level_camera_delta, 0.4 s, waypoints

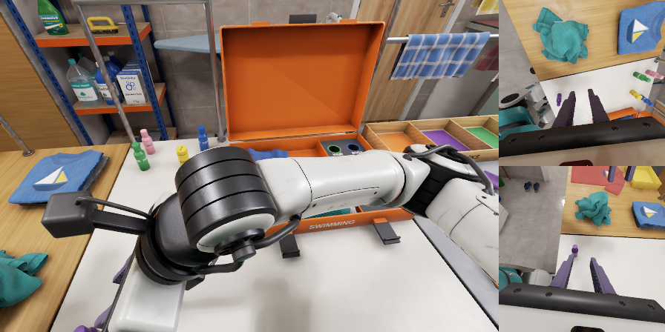R -176 333 107, -61 79 0, 0 0 100, 41. L -378 245 167, 24 96 16, -11 -14 98, 31. Base. Head -5 42. Camera 1267, 0 67 74, 100 0 0

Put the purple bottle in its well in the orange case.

R466518476500500501500 L500499500500500500500 B500500500
